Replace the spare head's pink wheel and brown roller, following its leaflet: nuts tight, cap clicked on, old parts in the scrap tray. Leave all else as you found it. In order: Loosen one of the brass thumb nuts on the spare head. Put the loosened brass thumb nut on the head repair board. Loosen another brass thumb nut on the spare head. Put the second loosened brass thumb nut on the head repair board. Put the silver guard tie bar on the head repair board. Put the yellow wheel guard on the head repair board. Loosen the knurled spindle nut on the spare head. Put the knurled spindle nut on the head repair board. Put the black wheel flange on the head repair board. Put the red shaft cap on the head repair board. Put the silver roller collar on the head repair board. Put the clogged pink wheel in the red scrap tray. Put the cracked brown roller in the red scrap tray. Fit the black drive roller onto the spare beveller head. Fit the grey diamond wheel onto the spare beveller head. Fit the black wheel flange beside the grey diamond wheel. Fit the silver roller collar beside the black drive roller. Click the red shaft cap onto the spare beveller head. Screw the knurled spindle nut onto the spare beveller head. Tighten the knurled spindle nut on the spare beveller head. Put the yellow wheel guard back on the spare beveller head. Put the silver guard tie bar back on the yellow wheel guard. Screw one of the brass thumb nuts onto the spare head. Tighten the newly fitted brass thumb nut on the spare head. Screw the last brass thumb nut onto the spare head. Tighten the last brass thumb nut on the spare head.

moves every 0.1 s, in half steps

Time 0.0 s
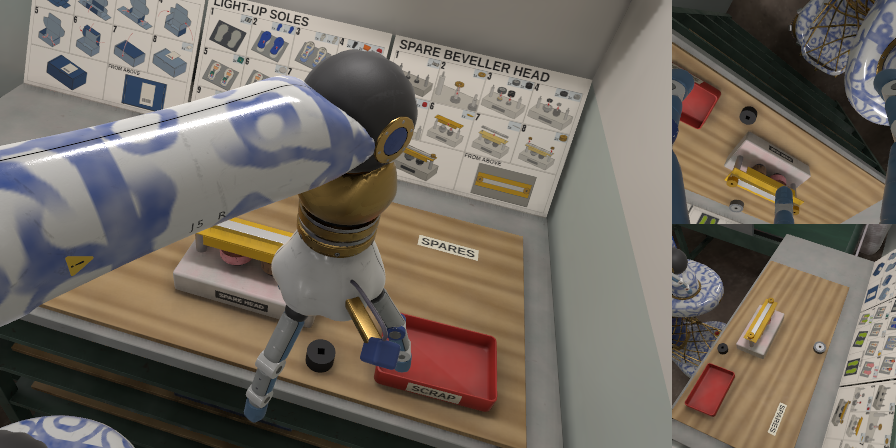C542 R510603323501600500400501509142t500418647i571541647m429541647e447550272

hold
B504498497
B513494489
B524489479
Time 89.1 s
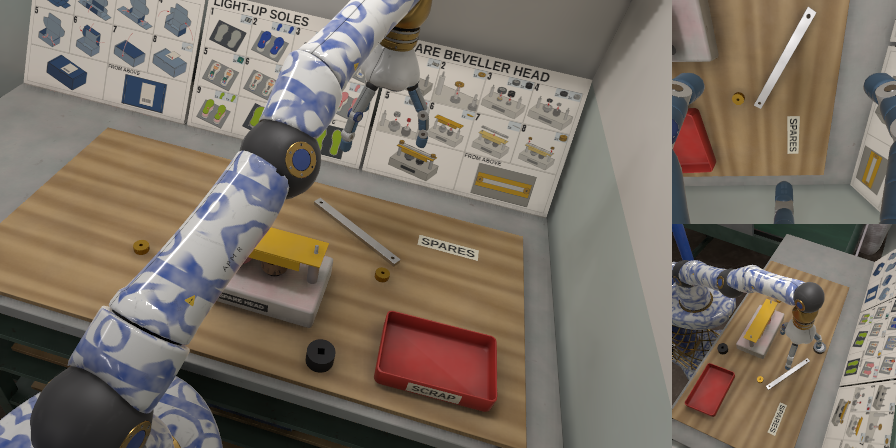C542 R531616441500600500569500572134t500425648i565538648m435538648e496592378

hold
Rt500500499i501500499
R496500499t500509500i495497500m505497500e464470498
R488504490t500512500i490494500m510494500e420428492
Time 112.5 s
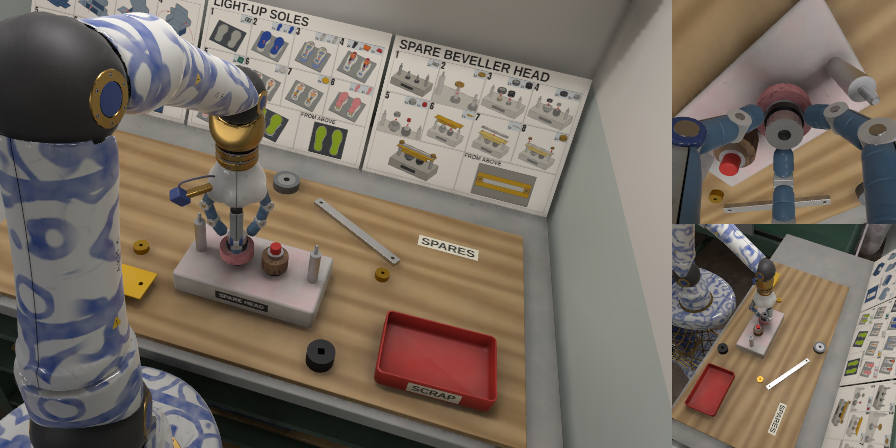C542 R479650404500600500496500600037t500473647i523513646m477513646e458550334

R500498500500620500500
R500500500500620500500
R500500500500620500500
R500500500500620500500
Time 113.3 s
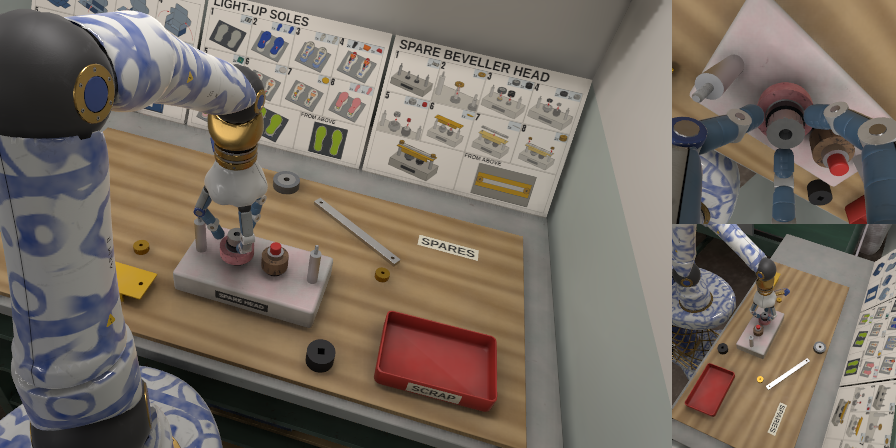C542 R479650404501600500599499485038t500473647i523513646m476514646e456550334

R503500500500620500500
R500498500500620500500
R500498500500618500500
R500500500500610500500t500503500i498499500m502499500
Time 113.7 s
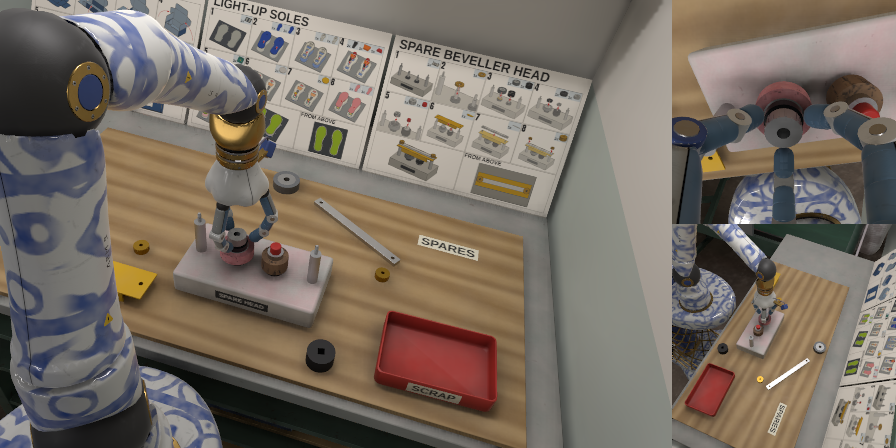C542 R479649404500600500553500415038t500473647i523513646m476514646e455550335

R500500500500584500500t500505500i496498500m504498500
R500500500500556500500t500505500
R500500500500528500500t500504500i496498500m504498500
R500500500500510500500t500504499i496498499m504498499
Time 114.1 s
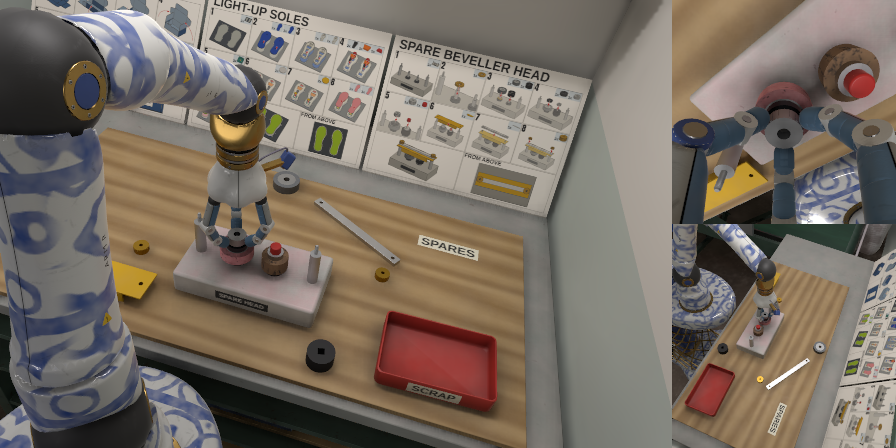C542 R479650404500600500519500402028t500479647i519511646m481511646e454550335

Rt500514493i483490491m517490491
Rt500518491i479488487m521488487
Ri481489489m519489489
Rt500518491i479487487m521488487
R501498498500490500500t500521489i476485484m524487485
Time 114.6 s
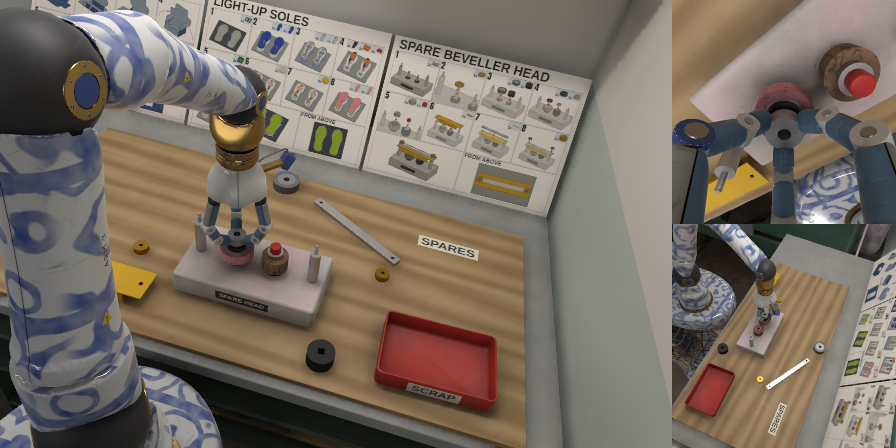C542 R479650404500600500519500402023t500481646i517510645m483509645e454550335

R501498498500474500500i475485483m525487484
R500498500500446500500t500521488
R500498500500414500500t500522488
R501496498500392500500
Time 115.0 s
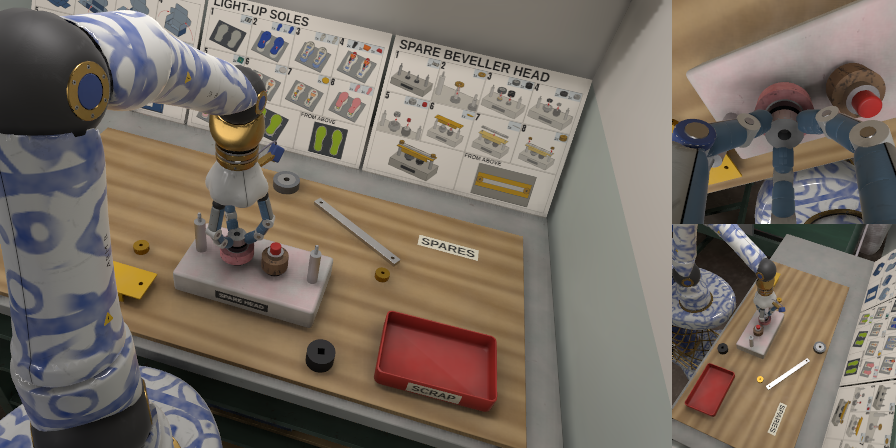C542 R479650404500600500546500411022t500481645i516510645m483509645e455550335

R501496498500384500500i475484482m526487483
R500498500500380500500
R500496500500378500500
R501496498502378501500i474483482
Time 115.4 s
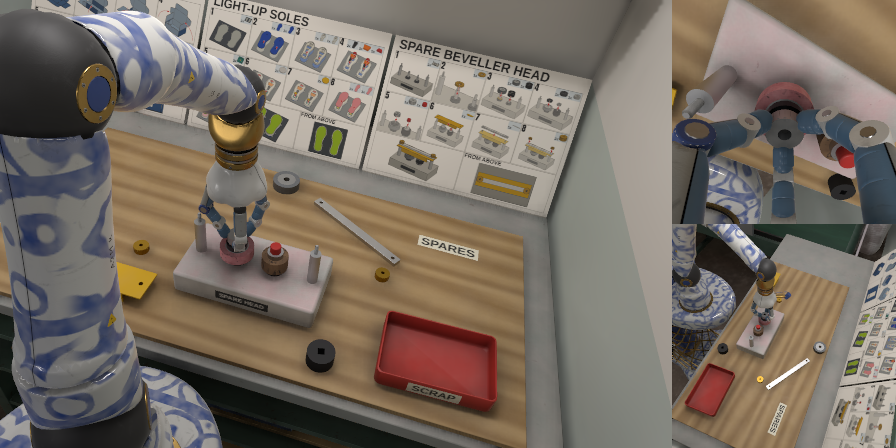C542 R479650404501600499599499487022t500481645i516510645m483509645e456550335

R500496500502380501500
R500496500500380500500
R500496500500380500500
R500496500500380500500
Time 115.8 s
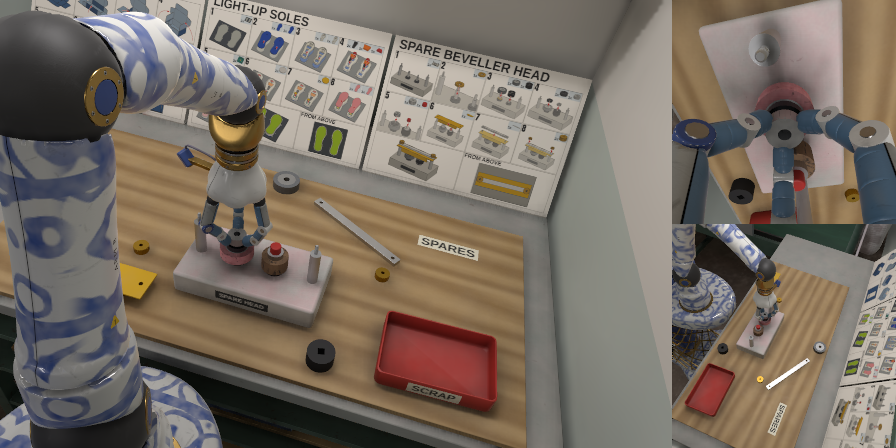C542 R479650404500600500580500560022t500481645i516510645m483509645e458550334

R500496500500380500500
R500496500500380500500i475483482m526488483
R500496500500378500500
R498496499500378500500
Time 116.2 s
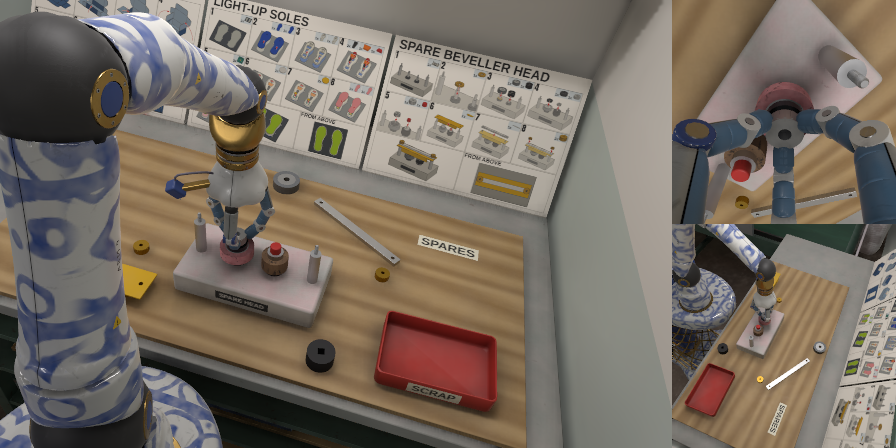C542 R479650404500600500494500600022t500481645i517510645m483509645e458550334

R498496499500380500500
R498496499500380500500
R498496499500380500500
R498496499500378500500
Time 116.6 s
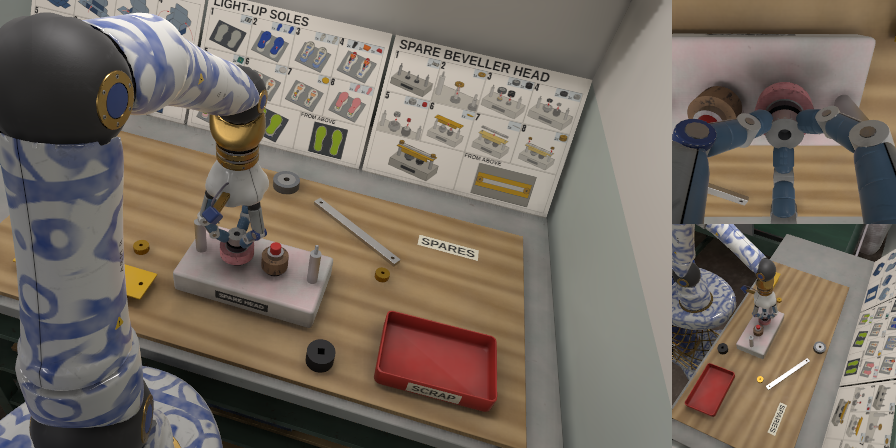C542 R479650404500600500420500559022t500481645i516510645m483509645e459550333

R498496499500378500500
R498496499500380500500
R498496499500380500500
R500496497500380500500
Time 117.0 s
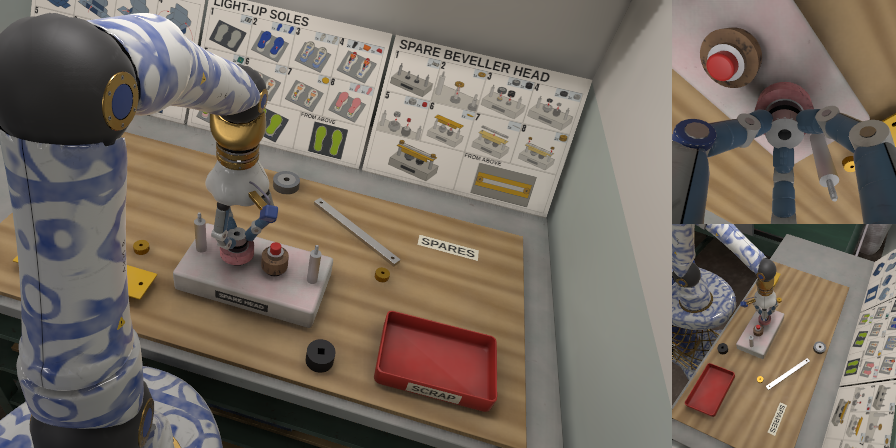C542 R479650404500600500403500476022t500481645i517510645m483509645e460550334

R500496497500382500500
R500496497500400500500t500511495i487491492m514494493
R500496497500430500500t500501500i499500500m501500500
Rt500499500i501500500m499500500
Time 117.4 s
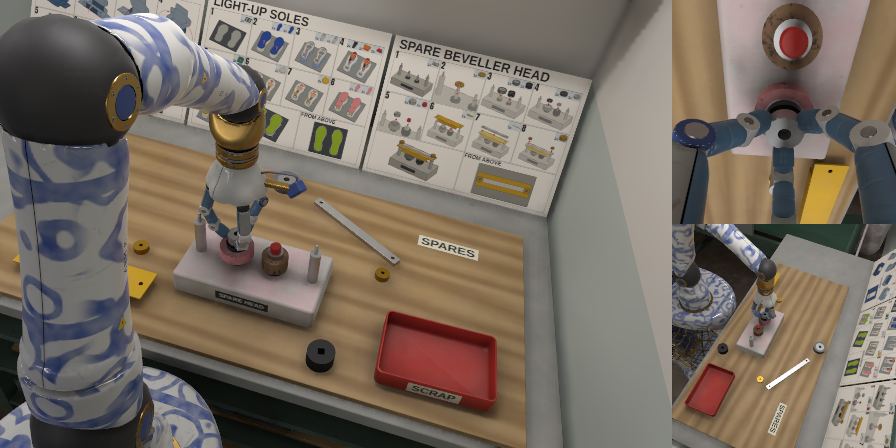C542 R479649404500600500439500421023t500481646i517510645m483509645e461550333

R501498498500508500500t500499500i501501500m499501500
R501500498500550500500t500499499i502501499m499501499
R501500498500586500500t500498499m499501499
R500498500500608500500t500498499i502501500m498501499e490500502
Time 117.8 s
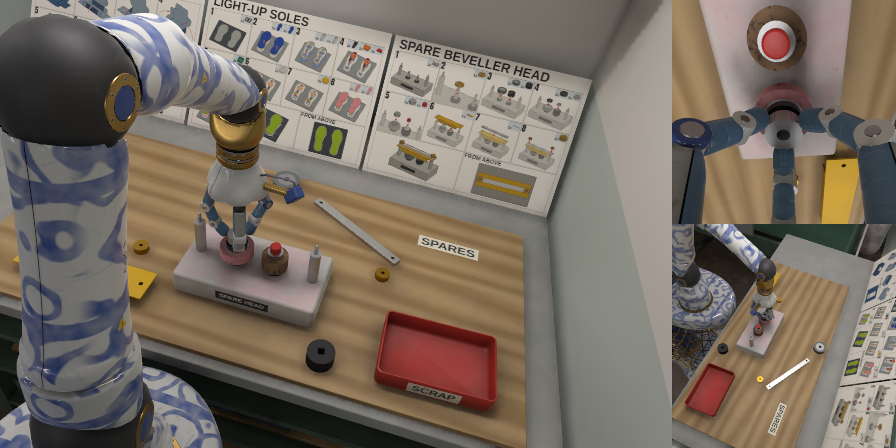C542 R479649404500600500427500432028t500478646i519511645m481511645e461550333

R500498500500618500500
R499500502500620500500m499501500
R500500500500620500500t500499501i502501501m499501501
R500500500500620500500t500498501i502501501m498501502
